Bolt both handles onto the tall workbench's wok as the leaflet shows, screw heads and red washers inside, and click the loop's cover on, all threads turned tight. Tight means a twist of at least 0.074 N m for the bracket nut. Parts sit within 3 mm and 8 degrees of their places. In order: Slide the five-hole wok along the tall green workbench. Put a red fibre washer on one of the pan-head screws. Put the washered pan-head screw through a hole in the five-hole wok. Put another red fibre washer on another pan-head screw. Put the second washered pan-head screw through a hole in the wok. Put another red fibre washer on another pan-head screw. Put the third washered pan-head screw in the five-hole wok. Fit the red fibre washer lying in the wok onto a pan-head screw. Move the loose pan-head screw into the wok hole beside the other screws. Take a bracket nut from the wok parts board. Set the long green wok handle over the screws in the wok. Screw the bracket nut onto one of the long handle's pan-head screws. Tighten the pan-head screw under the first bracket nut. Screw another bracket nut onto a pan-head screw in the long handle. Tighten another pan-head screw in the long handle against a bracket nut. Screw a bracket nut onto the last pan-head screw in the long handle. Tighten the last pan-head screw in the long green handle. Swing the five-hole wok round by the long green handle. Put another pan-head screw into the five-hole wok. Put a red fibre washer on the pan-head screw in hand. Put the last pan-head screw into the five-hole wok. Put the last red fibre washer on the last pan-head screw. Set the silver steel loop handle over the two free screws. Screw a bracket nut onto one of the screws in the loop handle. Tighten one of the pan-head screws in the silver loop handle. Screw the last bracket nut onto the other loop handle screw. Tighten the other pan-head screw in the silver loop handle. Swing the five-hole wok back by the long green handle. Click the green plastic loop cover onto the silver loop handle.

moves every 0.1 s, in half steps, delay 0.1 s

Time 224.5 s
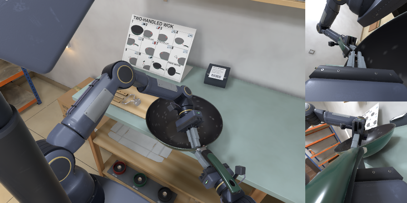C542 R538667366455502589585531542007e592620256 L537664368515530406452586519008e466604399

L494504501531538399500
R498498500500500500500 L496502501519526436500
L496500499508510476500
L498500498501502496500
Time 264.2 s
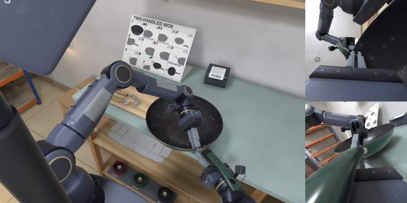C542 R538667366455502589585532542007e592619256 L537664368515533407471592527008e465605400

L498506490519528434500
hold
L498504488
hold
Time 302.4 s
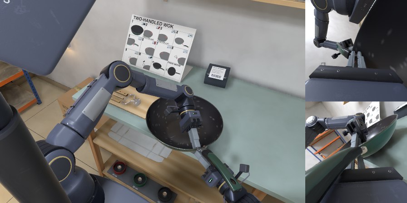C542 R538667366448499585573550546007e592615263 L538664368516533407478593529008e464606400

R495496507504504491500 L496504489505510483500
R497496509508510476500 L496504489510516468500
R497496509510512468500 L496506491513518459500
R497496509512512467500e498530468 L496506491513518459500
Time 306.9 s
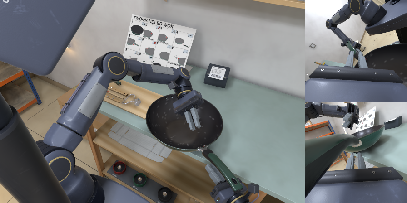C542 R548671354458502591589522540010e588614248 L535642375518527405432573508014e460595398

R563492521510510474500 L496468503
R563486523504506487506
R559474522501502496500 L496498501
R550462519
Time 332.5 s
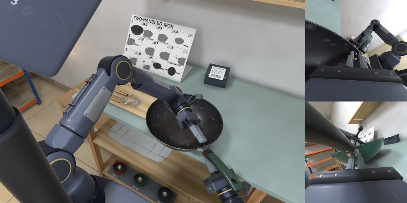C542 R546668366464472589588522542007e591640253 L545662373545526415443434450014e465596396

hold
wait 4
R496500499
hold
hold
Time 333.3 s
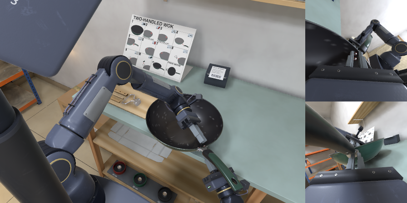C542 R546667367465472589588522542007e591641254 L545662373545526415443434450014e465596396

R496498501
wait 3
R498496500502500500500
R496496501
hold
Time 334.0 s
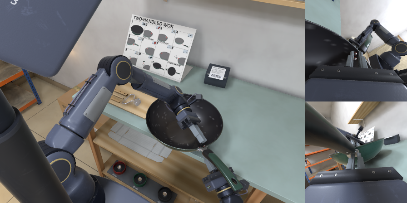C542 R546667367465472589588521542007e591641254 L545662373545526415443434450014e465596396

R496498503
hold
hold
R498498500
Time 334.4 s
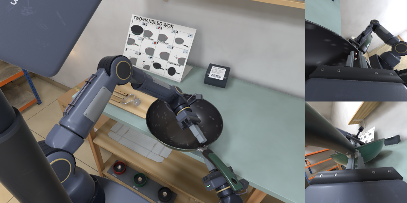C542 R545667368465471589588521542007e591642254 L545662373545526415443434450014e465596396

hold
R498498502
R496498503501502496500
R496496503501502494500
R496496503503504493500
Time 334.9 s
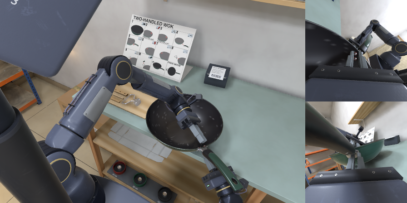C542 R545667368465472589589520541007e591642255 L545662373545526415443434450014e465596396

R496496501503502493500
R496496501503502493500
hold
hold
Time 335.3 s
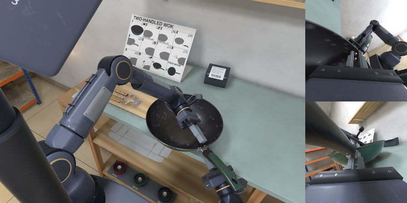C542 R545667368465472589590515540007e591642254 L545662373545526415443434450014e465596396

hold
R496498501
hold
hold
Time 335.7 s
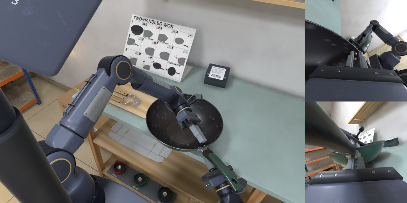C542 R545667369465472589590515540007e591643254 L545662373545526415443434450014e465596396

hold
hold
R496498501
hold
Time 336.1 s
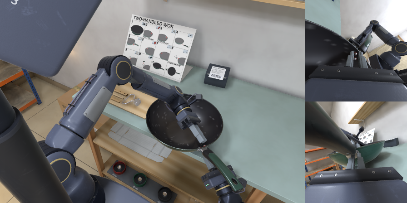C542 R545667369465472589590515540007e591643254 L545662373545526415443434450014e465596396

hold
hold
hold
hold
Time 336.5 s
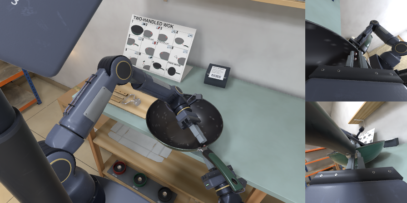C542 R545667369465472589590515540007e591643254 L545662373545526415443434450014e465596396

hold
hold
hold
hold
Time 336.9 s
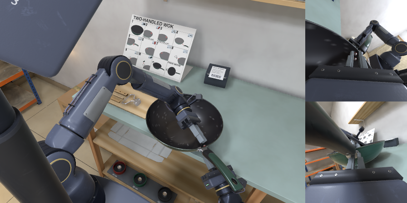C542 R545667369465472589590515540007e591643254 L545662373545526415443434450014e465596396

hold
hold
hold
hold
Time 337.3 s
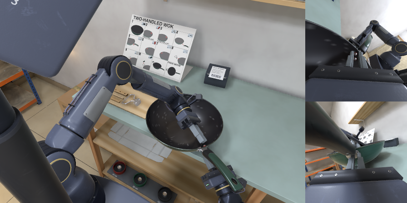C542 R545667369465472589590515540007e591643254 L545662373545526415443434450014e465596396

hold
hold
hold
L503502495490488524500
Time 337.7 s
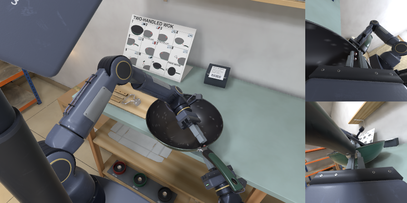C542 R545667369465472589590515540007e591643254 L545662373545526415443434450014e465596396

L508506490479476553500
L508506488473472566500
L504506489473472566500
L501506494471472566500
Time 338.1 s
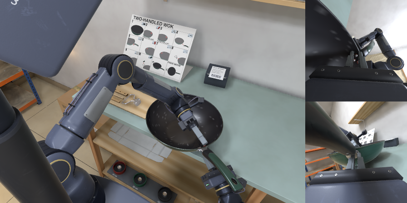C542 R545667369465472589590515540007e591643254 L546663372548530418477414455014e467593393

L499506494475474563500
L497502496485484539500
L498498498
hold
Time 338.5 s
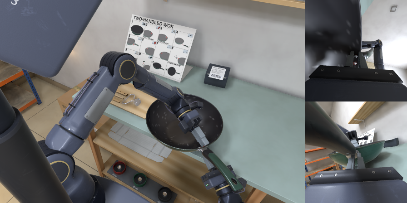C542 R545667369465472589590515540007e591643254 L547665371549535420516406469014e469589389

hold
hold
hold
hold
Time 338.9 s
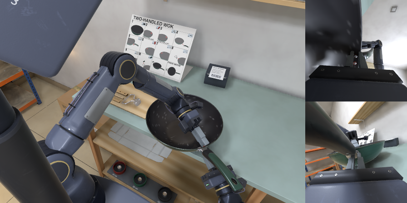C542 R545667369465472589590515540007e591643254 L547664371549535420515406468014e469589389

hold
hold
L498498498500500500492
hold
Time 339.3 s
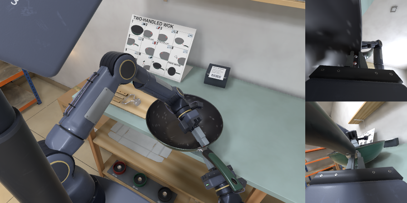C542 R545667369465472589590515540007e591643254 L547664371549535420515406468014e469589389

hold
hold
L498498498501502494500
L497496496514516463500
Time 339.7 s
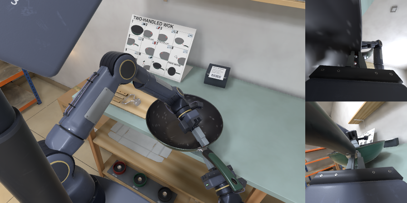C542 R545667369465472589590515540007e591643254 L547664371549535420515406468010e469589389

L497496496530530430500
L497494494539536410500
L495494495538536406500
L495494493538538406500
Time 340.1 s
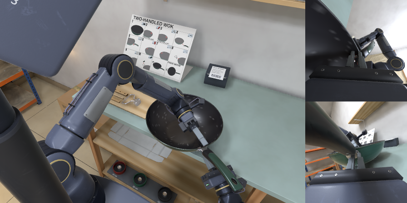C542 R545667369465472589590515540007e591643254 L547664371548528417464420452010e467593393

L495496495538538406500
L493496493538538408500
L493498493540538405500
L491498494540538405500
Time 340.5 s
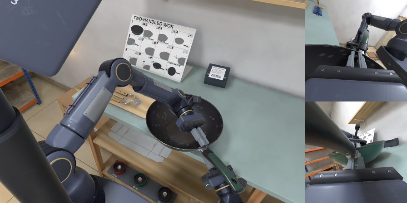C542 R545667369465472589590515540007e591643254 L546663370541522412414476454010e465600398

L493500495535536412500
L493500497522524443500
L497500496
hold
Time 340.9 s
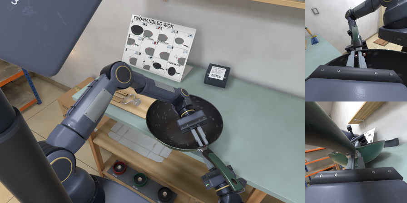C542 R545667369465472589590515540007e591643254 L545663370534522409408530473010e464605400

L498500498500500500500
hold
L497500496500500500510
R498496500 L497498496500500500503
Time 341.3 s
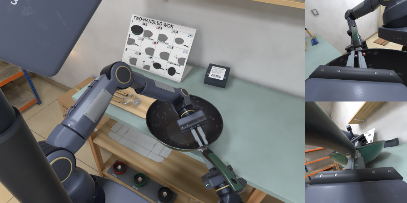C542 R545667369465472589590515540007e591643254 L545663370534522408408530474010e464606400

L500498498497496507500
L502498498484484537500
L502498500470472570500
L504498499463464590500
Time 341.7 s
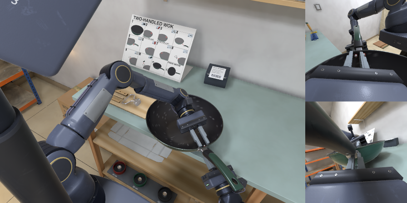C542 R545667369465472589590515540007e591643254 L545663370537522409407514466017e464605400

L502500502462462596500
R496496501 L502500502462462594500
L502502502462462592500
L502502502460462595500
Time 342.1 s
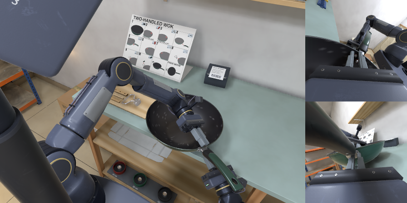C542 R545667369465472589590515540007e591643254 L546663370545524414433446449013e465599397

L500502502460462595497
L498504502462462594500
L498504500465464588500
L498502500476476557500
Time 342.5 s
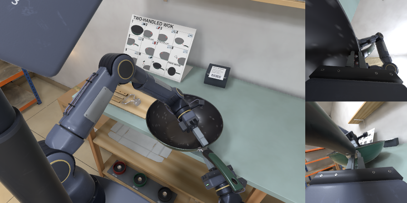C542 R545667369465472589590515540007e591643254 L547664371549532419497408461011e467592392

hold
L498500498499498504500
hold
hold
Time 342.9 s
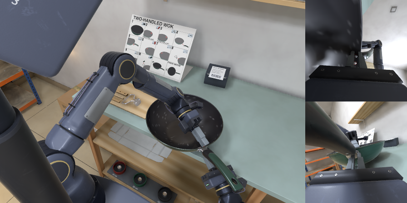C542 R545667369465472589590515540007e591643254 L547665371549535420516406469011e469590390

hold
hold
hold
hold
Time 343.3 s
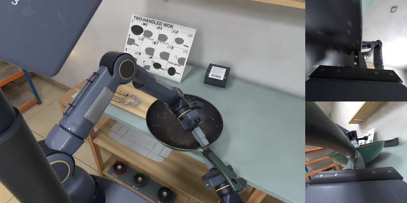C542 R545667369465472589590515540007e591643254 L547665371549535420516406469011e469589390

hold
hold
L499498496
hold
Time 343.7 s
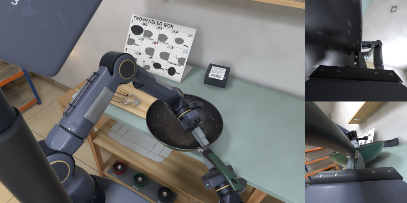C542 R545667369465472589590515540007e591643254 L547665371549535420516406469011e469589390

L499500494
hold
L499500494500500500495
hold
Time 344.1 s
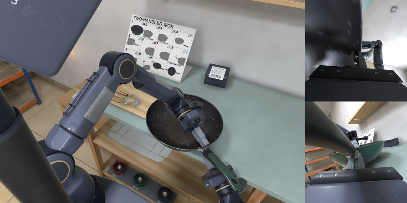C542 R545667369465472589590515540007e591642254 L547665371549535420516406469011e469589390

hold
hold
L499500494503504493500
L499498494516516463500
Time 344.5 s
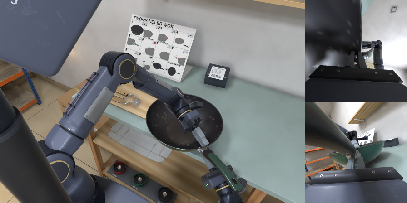C542 R545667369465472589590515540007e591642254 L547664371549535420516406468010e469589390

L499496494530530428500
L499494492536536408500
L497494492538538406500e494534521
L497494492538538406500
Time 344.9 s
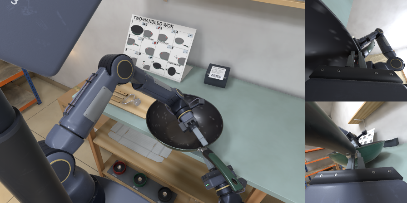C542 R545667369465472589590515540007e591642254 L547664371548528417464420452010e466593394

L497496492540538405500
L494496491540538403500
L492496491540538403500
L492498491540540403500
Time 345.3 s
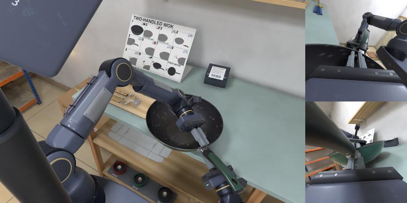C542 R545667369465472589590515540007e591643254 L546663370542523412415476454010e465600397

L493500493537538410500
L495500493522524441500
L497500494508510476500
L499500494501502494500
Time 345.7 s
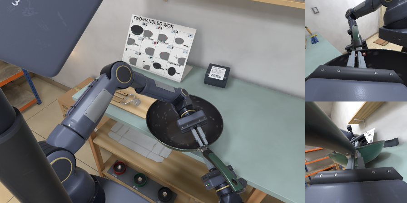C542 R545667369465472589590515540007e591643254 L545663370534523409408529473008e465605399

hold
hold
hold
hold
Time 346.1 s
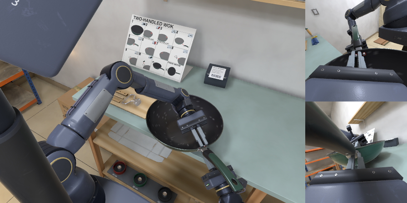C542 R545667369465472589590515540007e591643254 L545663370534522409408530473008e465605399

hold
L499498494500500500505
hold
hold
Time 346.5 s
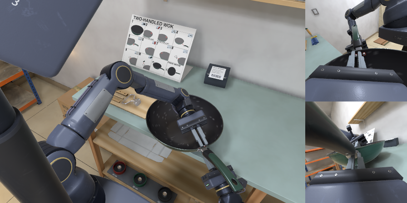C542 R545667369465472589590515540007e591642254 L545663370534523409408530473008e465605399

hold
L499498496494496513500
L502498500480482546500
L504498501467468577500
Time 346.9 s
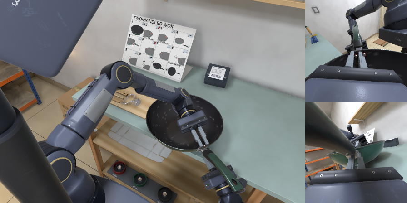C542 R545667369465472589590515540007e591643254 L545663369535523409407523470013e465605399

L505502503462462592500
L504502501462462594500
R496496501 L502502502460462595500
L500504502462462594500
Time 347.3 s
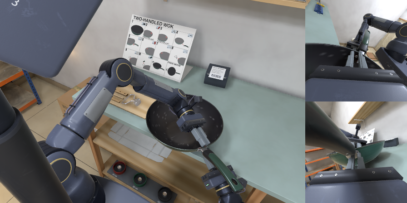C542 R545667369465472589590515540007e591643254 L547663370544523413425456450013e465600397

L500504502460462595500
L500502502462462594500
R496496501 L498504502462462592500
L498502500467468579493
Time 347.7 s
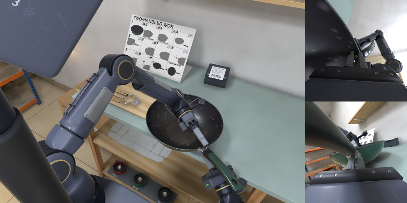C542 R545667369465472589590515540007e591642254 L547664371549531418485411457013e467593393

L498502500482482546500
L498498500495494515500
L498498498
hold
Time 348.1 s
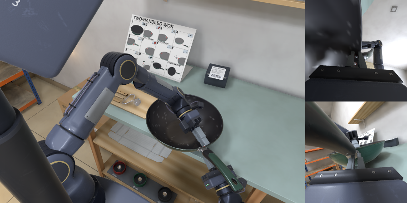C542 R545666369465472589590515540007e591642254 L547664371549535420516406469011e469590389

hold
L498498498506506487500
L498496498520520452500
L497494496533532421500
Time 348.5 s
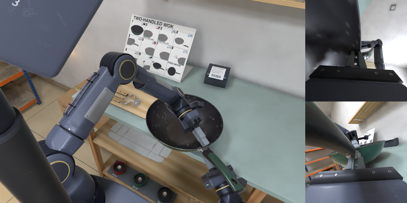C542 R545667369465472589590515540007e591642254 L547664371549534420508407465010e469590390

L495494497536536408500
L495494495538536408500
L493494495540538405500
L493496495540538405500
